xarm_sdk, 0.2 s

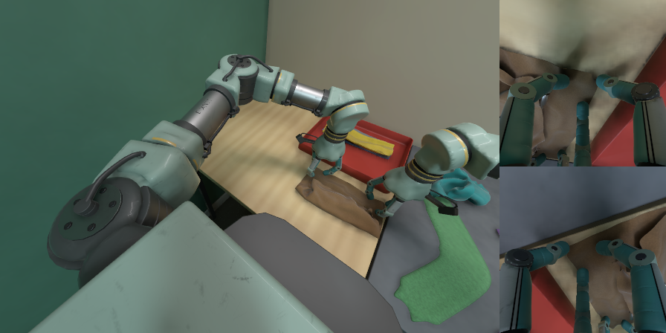R 521 -106 15, 0 0 -100, -64 77 0, 40, tips 0 -28 146, 24 13 147, -24 14 146. L 524 99 15, 0 -1 -100, 67 74 -1, 40, tips 0 28 147, 24 -14 146, -24 -14 146. Base. Camera 85 49 481, 49 41 -77, 64 -77 0
right.set_servo_cartesian([520.9, -105.8, 15.2, 179.8, 0.0, -140.2])
right.set_gripper_position(236)
right.move_thumb(0.0, -27.9, 146.2)
right.move_index(24.2, 13.5, 146.7)
right.move_middle(-24.1, 13.6, 146.5)
left.set_servo_cartesian([523.8, 99.4, 15.1, -179.7, 0.1, 137.6])
left.set_gripper_position(238)
left.move_thumb(0.0, 28.2, 146.9)
left.move_index(24.2, -13.9, 146.4)
left.move_middle(-23.8, -13.8, 146.4)
base.move(0.0, 0.0, 0.0)

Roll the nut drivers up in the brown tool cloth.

right.set_servo_cartesian([521.3, -105.0, 13.9, 179.8, -0.1, -140.2])
right.set_gripper_position(186)
right.move_thumb(0.0, -23.9, 146.2)
right.move_index(19.2, 11.5, 146.7)
right.move_middle(-20.1, 11.6, 146.5)
left.set_servo_cartesian([523.3, 98.2, 13.8, -179.7, 0.1, 137.6])
left.set_gripper_position(184)
left.move_thumb(0.0, 22.2, 146.9)
left.move_index(20.2, -11.9, 146.4)
left.move_middle(-19.8, -11.8, 146.4)
